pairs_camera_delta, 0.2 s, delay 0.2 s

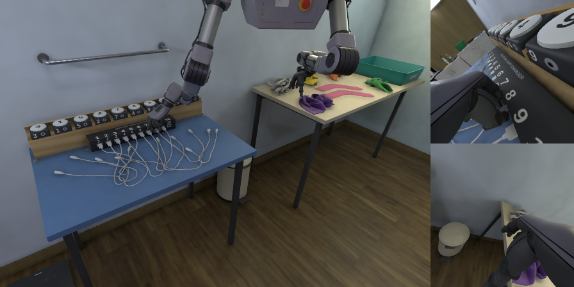R 449 -292 1408, -4 84 53, -18 -53 83, 96, tips 15 -12 123, 26 105 124, 5 106 125, -16 106 122, -40 102 103. L -305 -75 1318, -7 86 51, 81 -25 53, 12, tips 12 -32 124, 21 -59 126, 5 -59 126, -12 -43 56, -28 -40 51. Base. Camera 695, 4 -84 -54

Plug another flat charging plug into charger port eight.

R: position x=-1 y=-1 z=+1 rotation rx=+0.1 ry=+0.0 rz=+0.0 | L: position x=+2 y=-1 z=-3 rotation rx=+0.6 ry=+0.2 rz=+0.3 grip=+3 thumb thumb_x=+0 thumb_y=+1 thumb_z=+0 index index_x=+0 index_y=-2 index_z=+0 middle middle_x=+0 middle_y=-2 middle_z=+0 ring ring_x=+0 ring_y=+1 ring_z=+1 little little_x=+0 little_y=+1 little_z=+1 | base forward=+0 left=+0 turn_left=+0.0
